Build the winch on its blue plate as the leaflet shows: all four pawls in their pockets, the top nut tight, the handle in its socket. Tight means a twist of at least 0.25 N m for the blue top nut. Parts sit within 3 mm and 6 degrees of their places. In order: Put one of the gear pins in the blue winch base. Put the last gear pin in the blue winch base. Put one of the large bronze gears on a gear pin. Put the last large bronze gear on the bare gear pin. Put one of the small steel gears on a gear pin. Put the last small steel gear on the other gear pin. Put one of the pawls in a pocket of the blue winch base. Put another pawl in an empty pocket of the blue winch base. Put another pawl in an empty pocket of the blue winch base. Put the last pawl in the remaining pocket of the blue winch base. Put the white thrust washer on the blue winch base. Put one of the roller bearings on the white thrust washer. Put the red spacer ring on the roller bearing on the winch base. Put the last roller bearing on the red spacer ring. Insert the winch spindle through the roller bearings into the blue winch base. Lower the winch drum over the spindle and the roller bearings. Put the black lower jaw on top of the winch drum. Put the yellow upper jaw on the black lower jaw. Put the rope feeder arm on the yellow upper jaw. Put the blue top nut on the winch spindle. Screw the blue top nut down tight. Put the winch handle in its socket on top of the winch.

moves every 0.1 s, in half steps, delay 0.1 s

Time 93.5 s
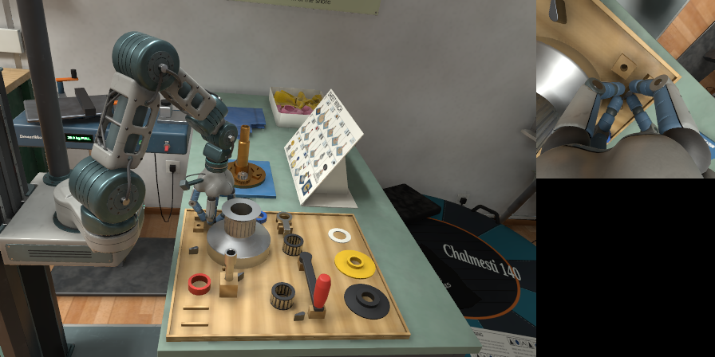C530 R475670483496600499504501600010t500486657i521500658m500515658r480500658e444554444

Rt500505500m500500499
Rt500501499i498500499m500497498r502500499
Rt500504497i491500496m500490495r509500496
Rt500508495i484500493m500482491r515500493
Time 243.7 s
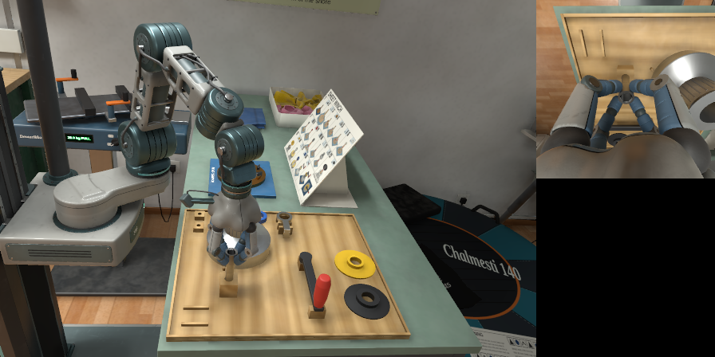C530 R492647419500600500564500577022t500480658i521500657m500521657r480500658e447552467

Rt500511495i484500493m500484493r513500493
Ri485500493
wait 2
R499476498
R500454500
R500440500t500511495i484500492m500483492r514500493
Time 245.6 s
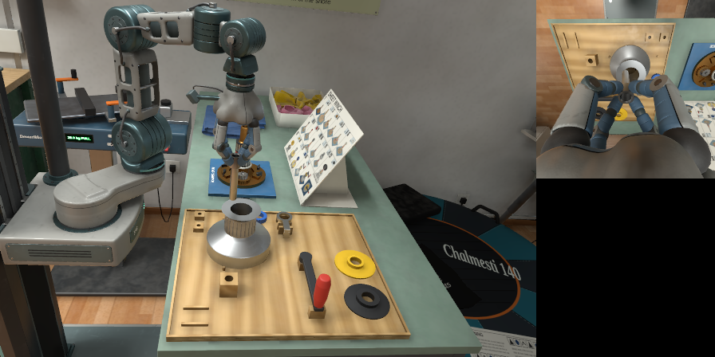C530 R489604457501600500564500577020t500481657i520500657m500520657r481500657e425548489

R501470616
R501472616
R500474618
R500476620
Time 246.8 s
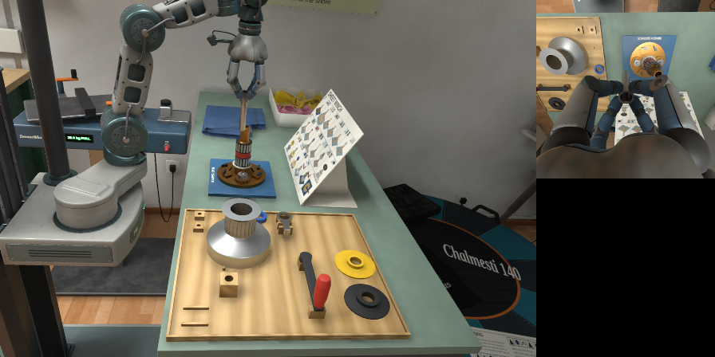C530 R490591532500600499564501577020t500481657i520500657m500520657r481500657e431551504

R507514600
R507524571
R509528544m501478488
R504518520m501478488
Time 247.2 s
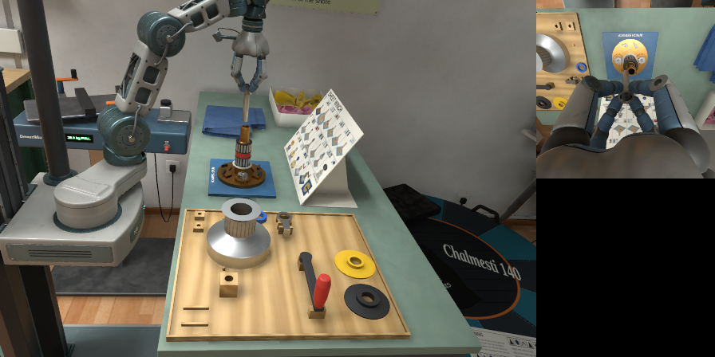C530 R491594551500600499564501577020t500481657i520500657m500520657r481500657e437555512

R502506505m501478488
Rm501478488r519501490
Ri479501489m501478488r519501490
Ri479501489m501478488r519501490
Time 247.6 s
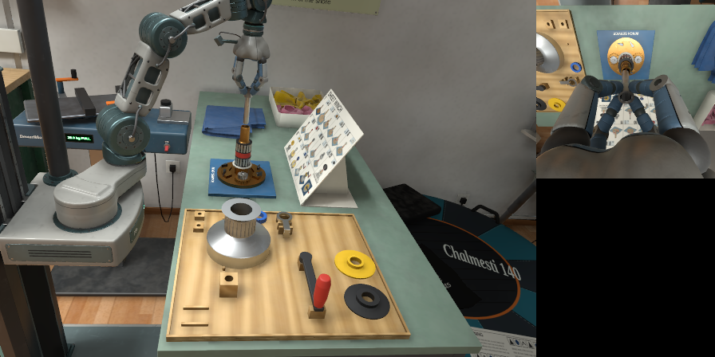C530 R492596552500600500564500577020t500481657i520500657m500520657r481500657e437555512

R500504500i479501489m501478488r519501490
R499512503i479501489m502478488r519501490
R499516503i479501489m502478488r519501490
R501516502i479501489m502478488r519501490
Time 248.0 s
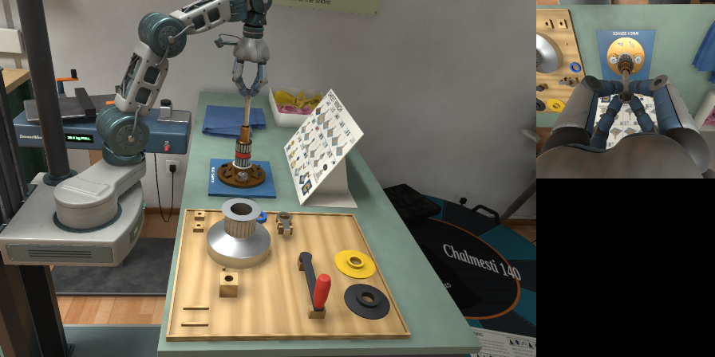C530 R492598552500600500564500577020t500481657i520500657m500520657r481500657e436555512

R499516498i479501489m502478488r519501490
R501518497i479501489m502478488r519501490
R499528498i479501489m502478488r519501490
R500544500i479501489m502478488r519501490e486502504
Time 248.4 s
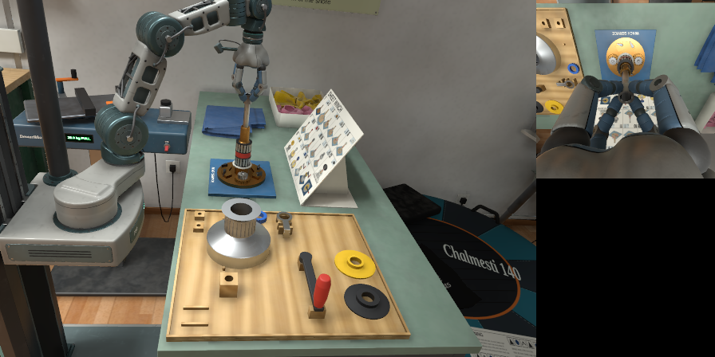C530 R492603552500600500564500577020t500481657i520500657m500520657r481500657e434555512

R500556500i479501489m502478488r519501490
R500560500i479501489m502478488r519501490e492494492
R499556498i479501489m502478488r519501490e499490487
R501546497i479501489m502477488r519501490e499496492
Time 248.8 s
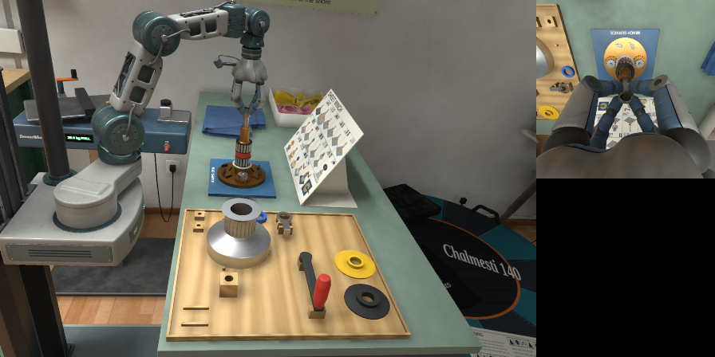C530 R492614553500600500564500577020t500481657i520500657m500520657r481500657e433555512

R497534499i479501489m502478488r519501490e497500499
R497524499i479501489m502477488r519501490
R499514498i479501489m502478488r519501490
R502506499t500513494i479501489m502478488r519501490
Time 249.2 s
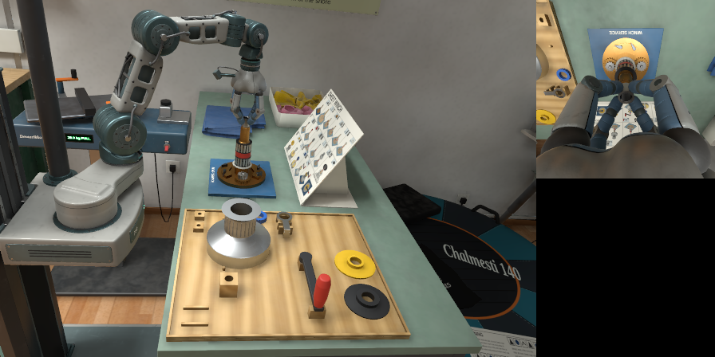C530 R492621552500600500564500577020t500481657i520500657m500520657r481500657e432554511

Ri479501489m502478488r519501490
Ri479501489m502478488r519501490
Ri479501489m502478488r519501490
R500502500t500510495i484501492m502483491r514501493
Rt500503499i494500498m501494498r505500498
Rt500499500i501500500m500501500r499500500
Rt500497500i503500500m500503500r497500500
Rt500495500i505500500m500505500r495500500
Rt500493500i506500500m500505500r494500500
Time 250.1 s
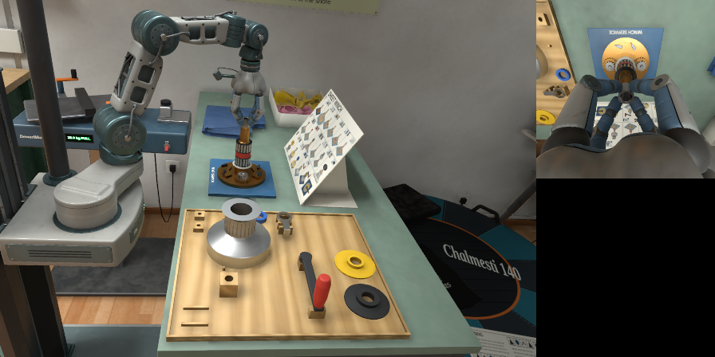C530 R492622552500600500564500577026t500478657i523500657m500523658r478500657e432554511

Rt500495500i504500500r496500500
Rt500498500i502500500m500501500
hold
hold
R499476498
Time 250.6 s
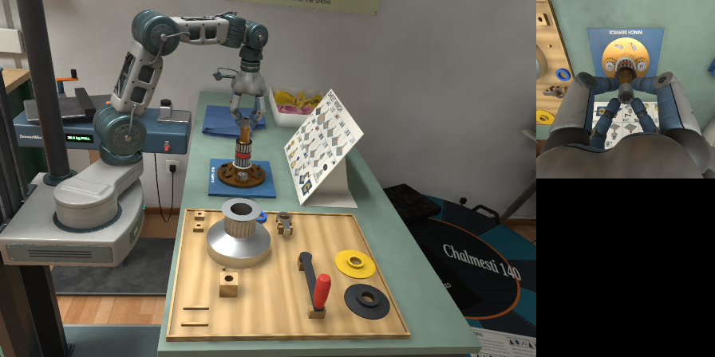C530 R492622552500600500564500577034t500474658i527500657m500526658r474500657e432554511

R501454493t500494500i506500500m500506500r494500501
R502446469m500507500r493500501
R502454440i505500500m500505500r495500500
R501470412t500491500i509500500m500509500r490500500
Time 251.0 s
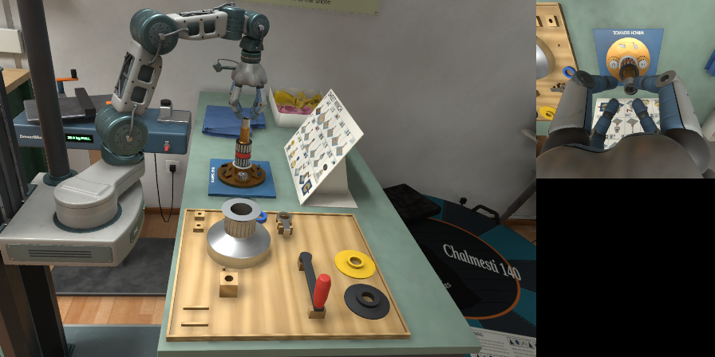C530 R492612546501600500564500577045t500468658i532500658m500532658r468500658e431552507

R500486395t500495500i505500500m500505500r495500500
R501498388t500487500i513500500m500513500r487500500
R503502387t500496500i505500500m500505500r495500500
R503506387t500486500i514500500m500515500r486500500e475494474
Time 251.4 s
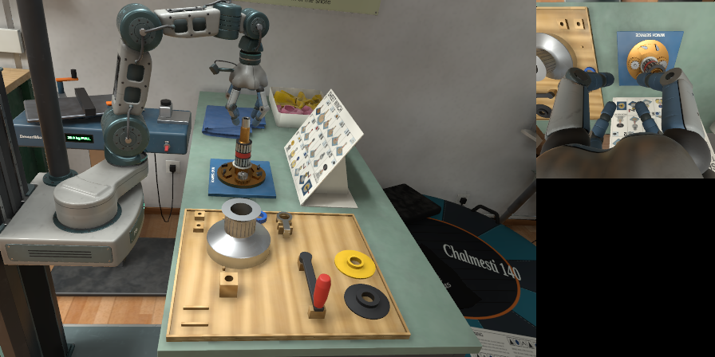C530 R492611527501600501564499577062t500459658i540500658m500540658r460500658e426550500

R505508386t500496500i505500500m500505500r495500500
R505508386t500485500i515500500m500515500r485500500
R506510386t500497500i505500500m500504500r495500500
R507514388t500486500i515500500m500515500r485500500
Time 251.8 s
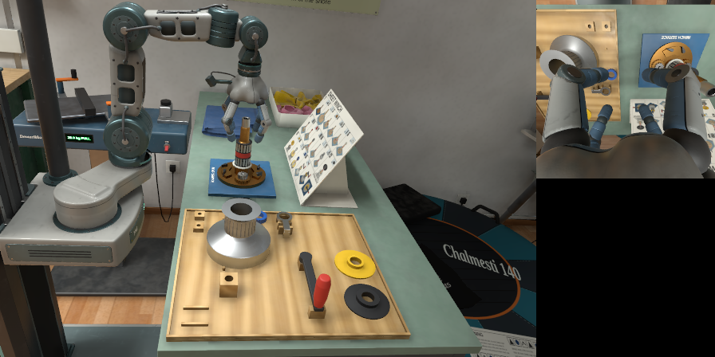C530 R493612504501600501564499577085t500447658i551500658m500551658r449500658e421549494

R506520390t500489500i512500500m500513500r488500500
R507530392m500511499
R508540394m500506499
R507554403
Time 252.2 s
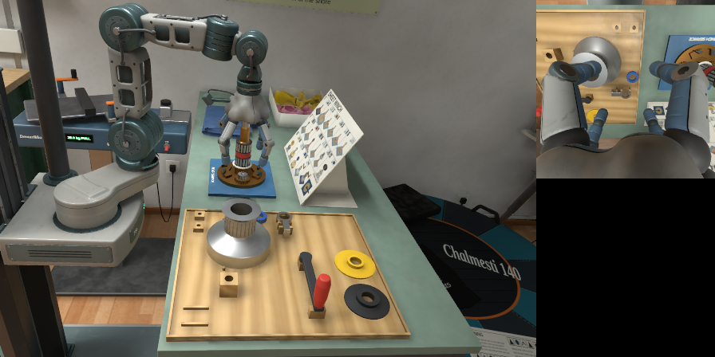C530 R494617481500600501564499577109t500436658i564500658m500564658r436500658e422548491

R507564412
R507570427
R506570440
R505560461
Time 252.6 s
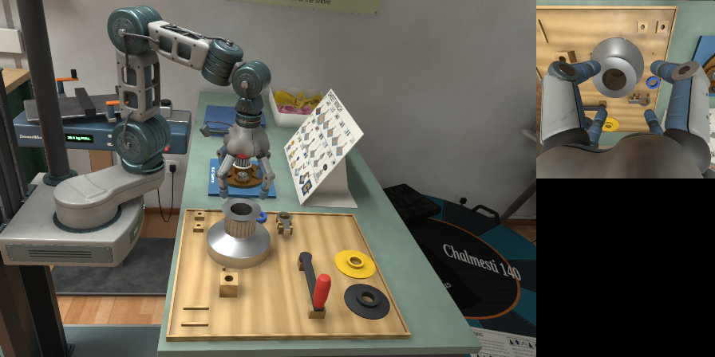C530 R495630464500600501564499577111t500435658i565500658m500566657r435500658e428548487

R502544475
R501524488
hold
hold
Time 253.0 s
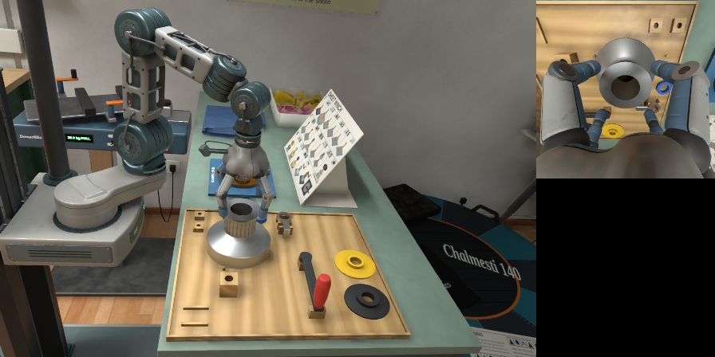C530 R496638459500600500564500577111t500435658i565500658m500566657r435500658e433549484

hold
R500512500
R500526500
R500532500
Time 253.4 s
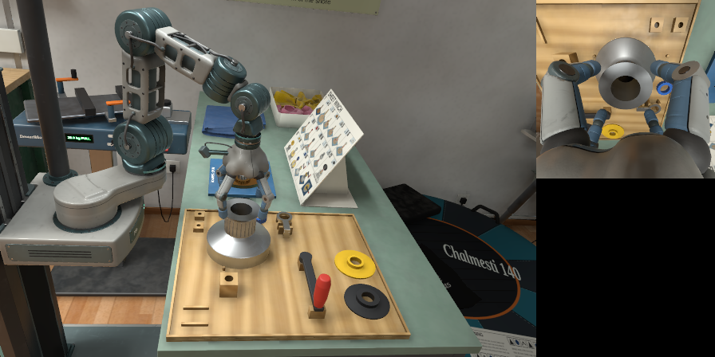C530 R496640459500600500564500577111t500435658i565500658m500566657r435500658e433549484

R500530500
R500526500
R500518500
R498510501
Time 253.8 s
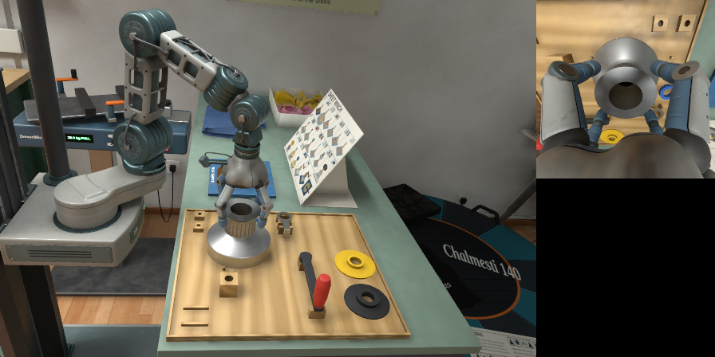C530 R496646459500600500564500577111t500435658i565500658m500566657r435500658e435549483

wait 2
Rt500504500i496500500m500495500r504500500
hold
Rt500504500m500495500
Rt500504500i496500500m500495500r504500500
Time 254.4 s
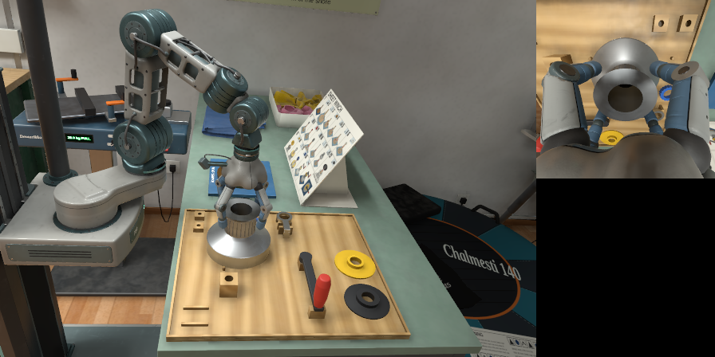C530 R495647459500600500564500577104t500439658i562500658m500562657r438500658e436549483

Rt500504500i496500500m500495500r504500500
Rt500505500i496500500m500495500r504500500
Rt500505500i495500500m500495500r504500500
Rt500505500i495500500m500495500r505500500
Rt500505500i495500500m500495500
Rt500505500i495500500m500495500r505500500
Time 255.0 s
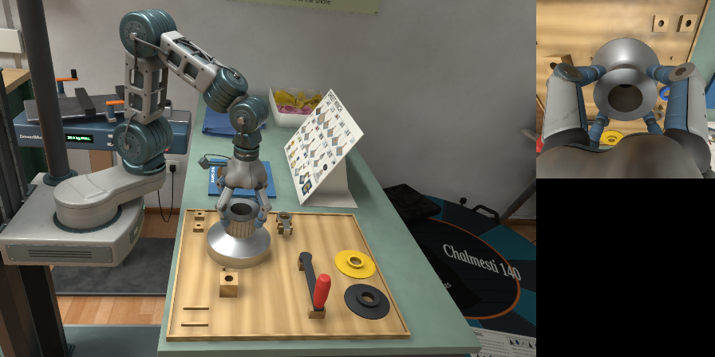C530 R495647459500600500564500577090t500445658i556500658m500555657r444500658e436549483

Rt500500499i495500500m500495500r505500500
Ri500500499m500501500r505500500
Rt500506499i492500499m500493499r507500499
Rt500516497i479500495m500479495r520500495
Rt500524494i466500490m500466490r532500490
Rt500524494i465500489m500465489r535500489
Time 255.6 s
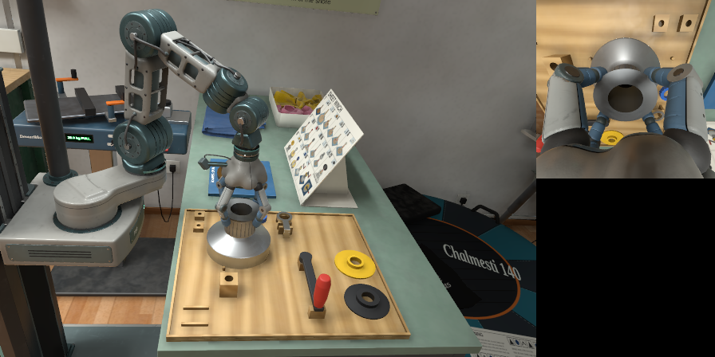C530 R495647459500600500564500577081t500449657i550500657m500550657r450500657e436549483

Rr533500490
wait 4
R500492500
hold
hold
hold
R500472500
R500452504
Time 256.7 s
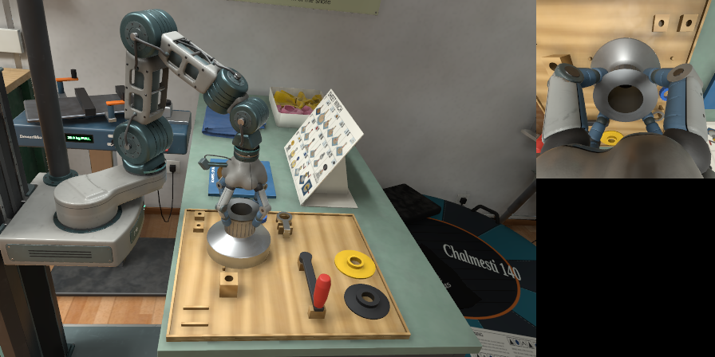C530 R496647459500600500564500577080t500450656i550500657m500549657r451500657e435549484

R500434520
R499420538
R501410556e466498526
R499406568
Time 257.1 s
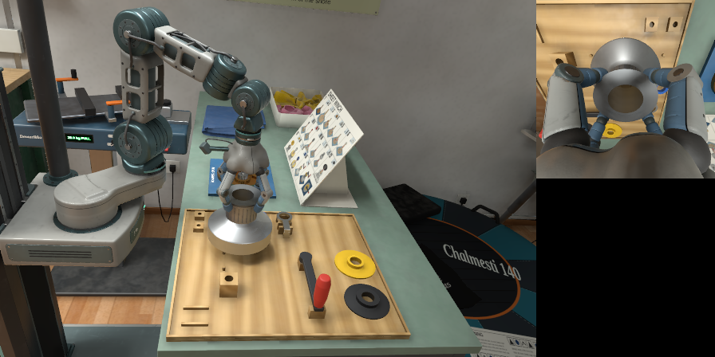C530 R496634464500600500564500577080t500450656i550500657m500549657r451500657e429548487

R498408575
R500410574
R501412576
R500412579
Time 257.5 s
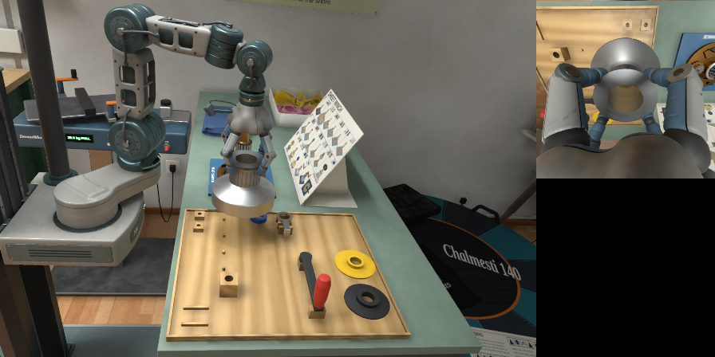C530 R496616480500600500564500577080t500450656i550500657m500549657r451500657e424548490

R499414581
R499418581
R498422584
R496426589
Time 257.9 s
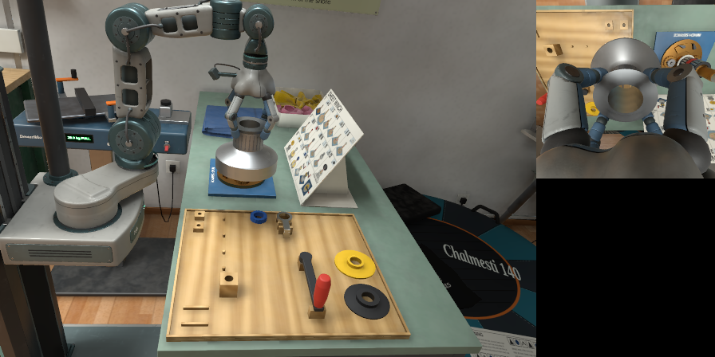C530 R496599497500600500564500577080t500450656i550500657m500549657r451500657e425548492

R493434597
R492440600
R491450603
R489460605
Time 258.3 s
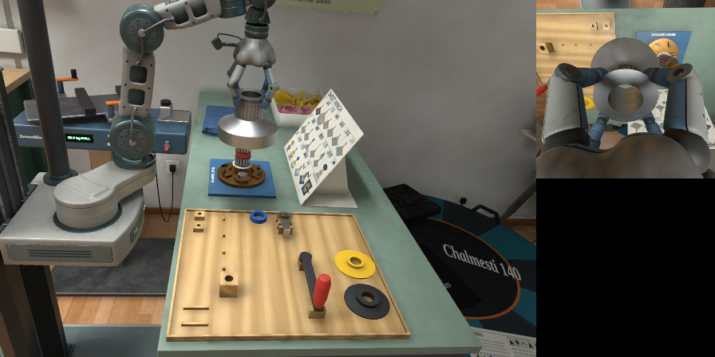C530 R494588514500600499564500577080t500450656i550500657m500549657r451500657e430549495

R489474610
R490488611
R493504604
R496514589
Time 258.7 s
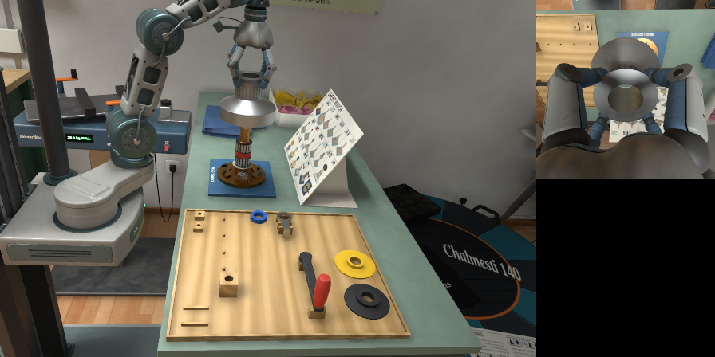C530 R492583539500600499564500577080t500450656i550500657m500549657r451500657e439553507

R497518567
R499516546
R499506522
R501498506e500506509
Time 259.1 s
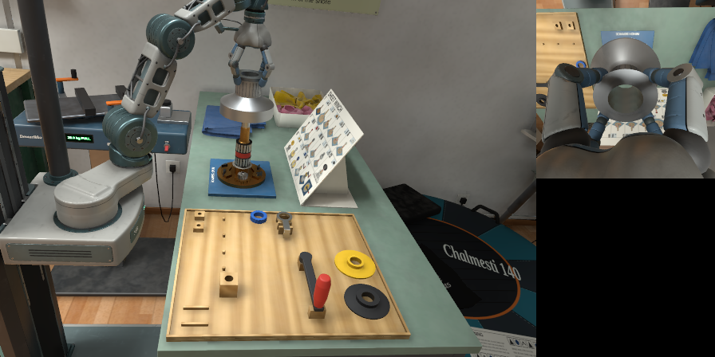C530 R492588552500600499564500577080t500450656i550500657m500549657r451500657e442556513

Re498504505
hold
Ri467499490m501467490r532499490
R499502498i467499490m501467490r532499490
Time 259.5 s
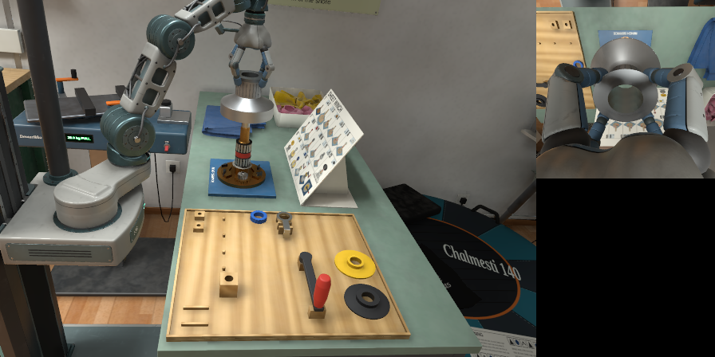C530 R492588553500600500564500577080t500450656i550500657m500549657r451500657e441556513

R498516496t500522495i467499490m501467490r532499490
R497536497i467499490m501467490r532499490
R497556499i467499490m501467490r532499490
R497570499i467499490m501467490r532499490
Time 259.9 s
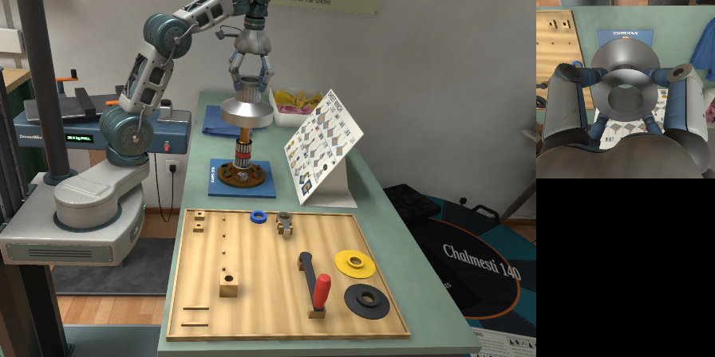C530 R492595553500600500564500577080t500450656i550500657m500549657r451500657e437555512

R499578498i467499490m502467490r532499490
R499576498i466499490m502467490r532499490
R497568499i467499490m502467490r532499490e494496492
R497554499i467499490m502467490r532499490e500496491
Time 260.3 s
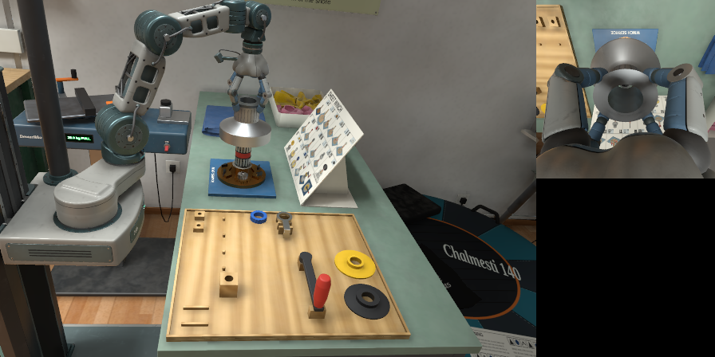C530 R492613553500600500564500577080t500450656i550500657m500549657r451500657e433554511

R498540496i467499490m502467490r532498490
R498534496i467498490m502467490r532498490
R497534499i467498490m502466490r532498490
R499540498i467498490m502467490r532498490
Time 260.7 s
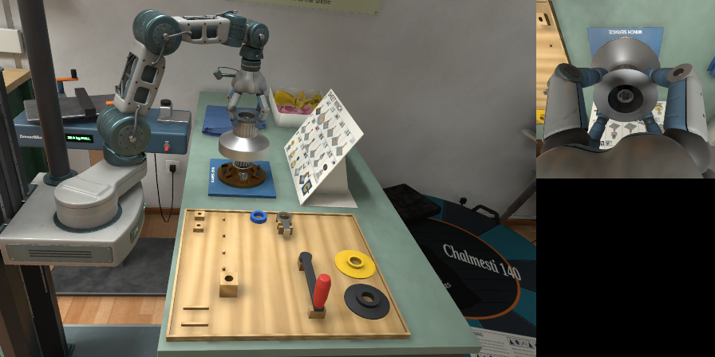C530 R492622553500600500564500577080t500450656i550500657m500549657r451500657e433553510

R499546498i466498490m502467490r532498490
R497544499i467498490m502467490r532498490
R498532501i467498490m502467490r532498490
R499522498i467498490m502467490r532498490
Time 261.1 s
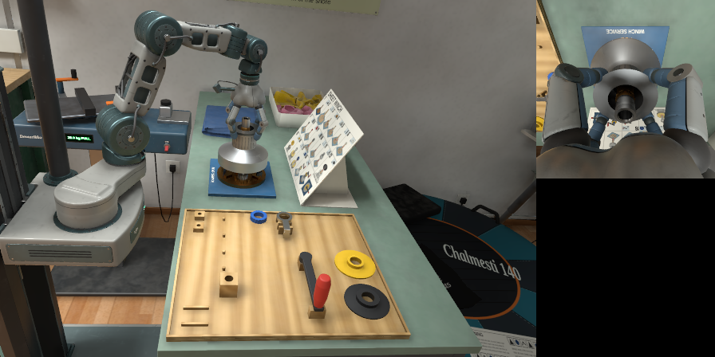C530 R492633553500600500564500577080t500450656i550500657m500549657r451500657e434554511

R499520498i467498490m502467490r532498490
R499520498i466498490m502467489r532498490
R499518498i466498490m502467489r532498490
R499510498i467498490m502467490r532498490
